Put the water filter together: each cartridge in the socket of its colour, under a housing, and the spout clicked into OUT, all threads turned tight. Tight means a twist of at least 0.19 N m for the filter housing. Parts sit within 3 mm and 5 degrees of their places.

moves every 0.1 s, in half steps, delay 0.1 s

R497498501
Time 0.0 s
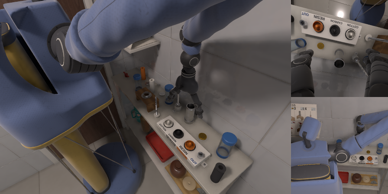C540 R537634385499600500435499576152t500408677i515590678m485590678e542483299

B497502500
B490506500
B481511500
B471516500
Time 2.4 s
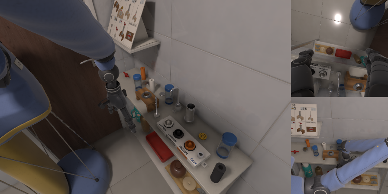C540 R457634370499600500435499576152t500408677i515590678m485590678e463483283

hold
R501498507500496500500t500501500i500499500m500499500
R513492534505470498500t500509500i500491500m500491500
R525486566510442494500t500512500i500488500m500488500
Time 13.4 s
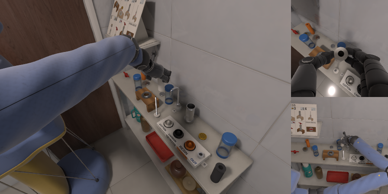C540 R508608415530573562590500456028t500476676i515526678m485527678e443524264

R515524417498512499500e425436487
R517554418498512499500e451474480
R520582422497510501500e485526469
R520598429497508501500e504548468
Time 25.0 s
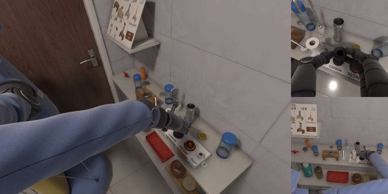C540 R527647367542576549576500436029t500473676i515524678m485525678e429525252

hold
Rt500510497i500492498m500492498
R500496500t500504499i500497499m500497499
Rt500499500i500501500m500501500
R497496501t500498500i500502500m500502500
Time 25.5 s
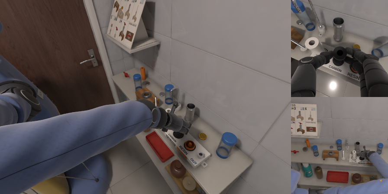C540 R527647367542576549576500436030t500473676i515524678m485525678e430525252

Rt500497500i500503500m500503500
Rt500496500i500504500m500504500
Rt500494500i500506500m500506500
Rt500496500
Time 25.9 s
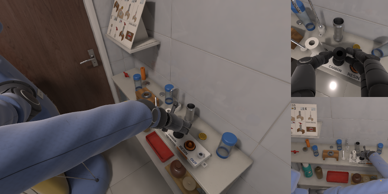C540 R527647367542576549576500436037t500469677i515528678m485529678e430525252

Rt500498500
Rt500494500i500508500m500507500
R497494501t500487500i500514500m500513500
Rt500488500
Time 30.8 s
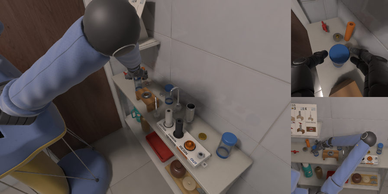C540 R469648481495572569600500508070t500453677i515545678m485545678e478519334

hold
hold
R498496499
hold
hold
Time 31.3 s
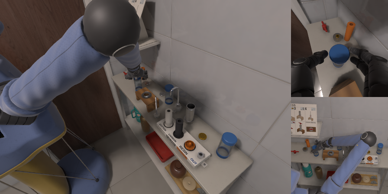C540 R469647481495572569600500508070t500453677i515545678m485545678e478519334

hold
R496496498t500505500i500495500m500495500
hold
Rt500505500i500495500m500495500
R497496501t500505500i500495500m500495500
Rt500505500i500495500m500495500
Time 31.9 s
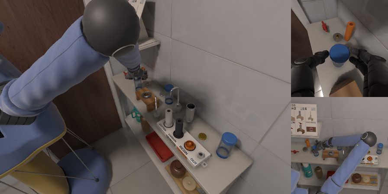C540 R469647480495572569600500508061t500457677i515541678m485541678e478519333

Rt500505500i500495500m500495500
Rt500505500i500495500m500495500
Rt500500499i500499500m500495500
Rt500505499i500496499m500496499
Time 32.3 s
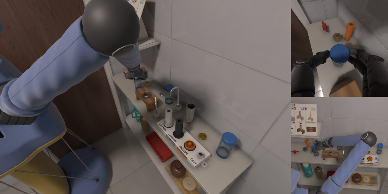C540 R469647480495572569600500508053t500461677i515537678m485537678e478519333

Rt500511497i500492498m500493498
Rt500517496i500489497m500490497
R497496501
R495488497i500489498m500489498
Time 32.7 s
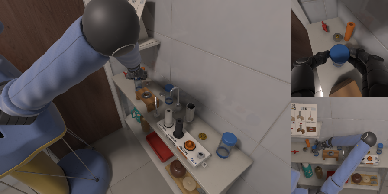C540 R469647480495572569600500508051t500463676i515536678m485536678e478519333

R489478492
R470468472498498499500
R448462449496494498500i500488498
R430466428494492499500
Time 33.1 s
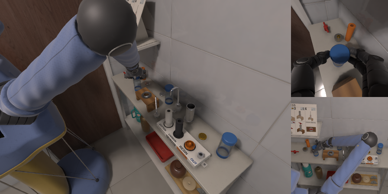C540 R467644478494572569600500508050t500463676i515536678m485536678e476517329

R429474413491492500500
R448470408491496500500
R473464408
R496460411494500499500
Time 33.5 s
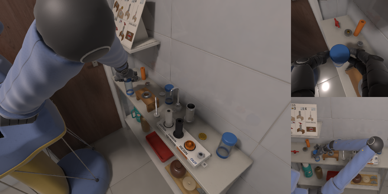C540 R453637460492576565599499512050t500463676i515536678m485536678e468512312

R515458417493502501500
R527456426493504501500
R536454431494506499500
R541454433494508499500
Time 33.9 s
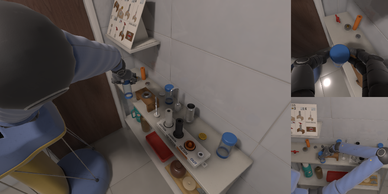C540 R455629442493577563599500511050t500463676i515536678m485536678e458515288

R545454434494508499500
R548454433496508500500
R551454432496508500500
R555454432496510500500
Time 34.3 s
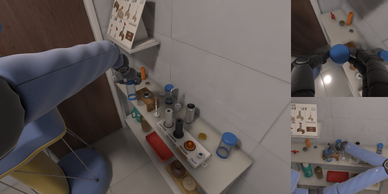C540 R465619427497579561600500505050t500463676i515536678m485536678e447521270

R557454433496512500500
R560456432498512499500e443498453
R570458426500516500500e433482456
R582460421501520498500e440498456
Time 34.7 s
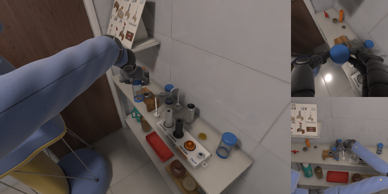C540 R478610412501580560600500498050t500463676i515536678m485536678e437525257

R590468422504522497500e454520455
R597480426508520498500e466528461
R600492434508516498500
R598506442508512498500e482490495
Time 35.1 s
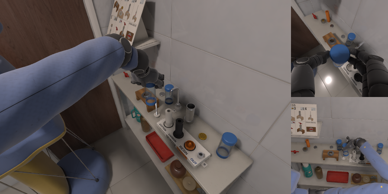C540 R497604395511577563599500484050t500463676i515536678m485536678e426528248

R581520455506508497500e478438524
R558528468504506497500e481420540
R530518482502504496500e491452529
Re497486510
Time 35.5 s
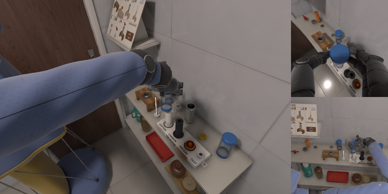C540 R514607386514574566598500478050t500463676i515536678m485536678e422518252

hold
R498496499
hold
hold
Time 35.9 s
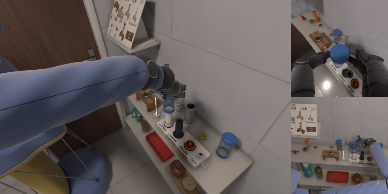C540 R516609384516573566597499477050t500463676i515536678m485536678e422516253

R496496503
R495496504
hold
hold
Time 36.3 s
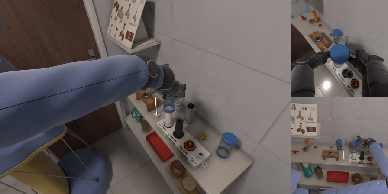C540 R516609385516573566597499477050t500463676i515536678m485536678e422516253

hold
R497510501501498498500e504490509
R496526503e506470526
R496544503501498498500e511462538
R497560501e520462547
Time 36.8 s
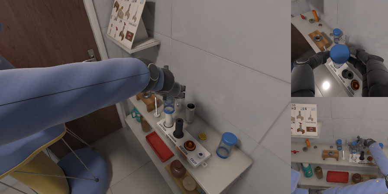C540 R516612385516573566597499478050t500463676i515536678m485536678e422512256

R498568499e528462556
R498570499e536464563
R498566499e540470565
R496556500e539478562
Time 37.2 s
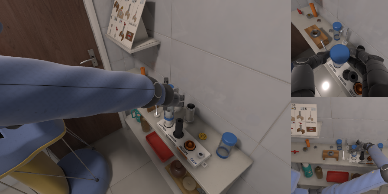C540 R517627385516573567598499478050t500463676i515536678m485536678e428502269

R496532500e527490538
hold
hold
hold
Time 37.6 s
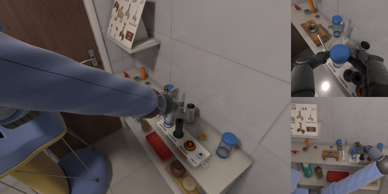C540 R517635385516573567598499478050t500463676i515536678m485536678e433498278

hold
hold
R497500501
R497504501500502500500
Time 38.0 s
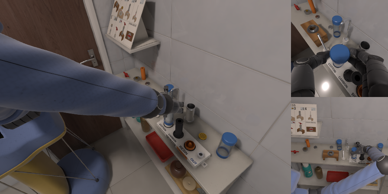C540 R516635385516573567598499478050t500463676i515536678m485536678e433498278

R496508498e513506505
R496510498e514502512
R497506501e514502512
R497502501500502500500e510504507
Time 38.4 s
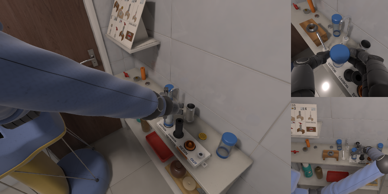C540 R516637385516573567597499477050t500463676i515536678m485535678e434498280

R497502501500514500500
R496500503500528500500
R495500502498542499500
R494500503498550499500
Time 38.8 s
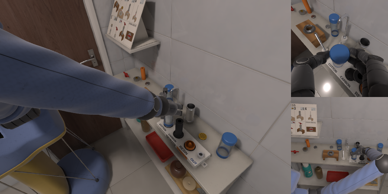C540 R516638385523573565595499468050t500463676i515535678m485535678e433497280

R493500505501554498500e496504491
R494500506501556498500e505526471
R495498504500556500500e517524486
R494498506500554500500e528510515
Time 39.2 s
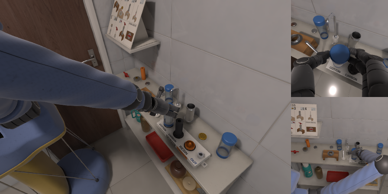C540 R516638385546572551575499434050t500463676i515536678m485535678e431496279

R496498507498554499500e541504538
R496498507498554499500e552502556
R496498507500552500500e557498575
R496496507500548500500e556492585
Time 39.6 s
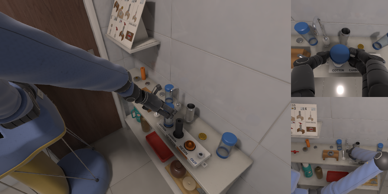C540 R515638386562573529544499410050t500463676i515535678m485535678e438496286

R497496505500530500500e536496559
hold
hold
hold
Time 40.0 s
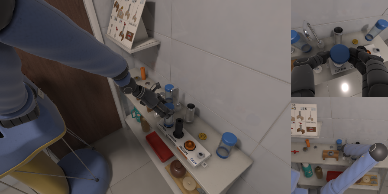C540 R515638386567573514522499403050t500463676i515535678m485535678e445494298

hold
Rt500511498i500491498m500491498e509518484
R499494502t500504499i500497499m500497499e512526474
Rt500499500i500501500m500501500e508522477
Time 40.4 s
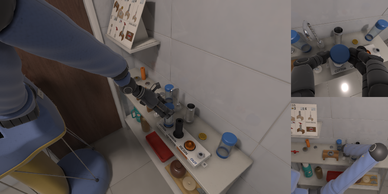C540 R515638386567573514522499403050t500463676i515536678m485535678e445495298

Rt500498500i500502500m500502500
Rt500497500i500503500m500503500
R497494501497498501500t500496500i500504500m500504500e505512487
R496482500486486508500t500495500i500505500m500506500e494516469
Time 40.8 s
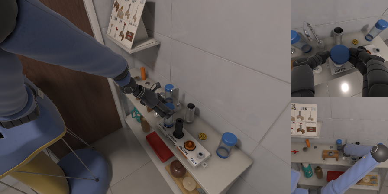C540 R515637386567573515522499403055t500461676i515538678m485538678e446497296

R494470499473472520500m500504500e491526450
R490468497460456531500e493524455
R489470496456444540500i500501500e493500492
R496472500457438545500
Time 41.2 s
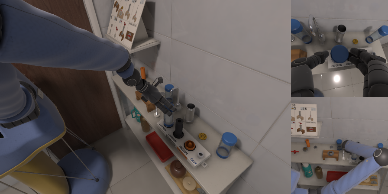C540 R514633385553584512543486411064t500456676i515542678m485543678e444500289

R506472506462434545500e519490545
R514478508471432546500e540510547
R520488504478436545500e546502571
R517510502485452535500e541498575
